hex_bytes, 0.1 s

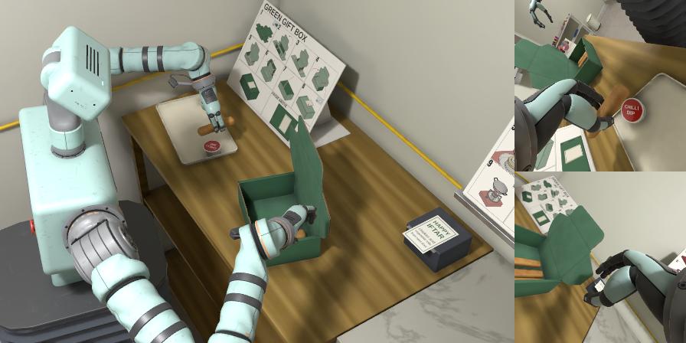R 77 1136 1017, 26 91 33, 54 -42 72, 40, tips 12 13 105, 18 65 105, 4 66 105. L -138 1273 1538, 12 99 10, -44 -4 90, 21, tips 13 -22 104, 18 -56 105, 4 -56 105. Base. Camera 1372, -1 69 73, 100 2 0

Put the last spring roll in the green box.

8008008008008008008058008008008008008008008008007ED6DA7DC80680D831EB6800800800800800800800800800800800800
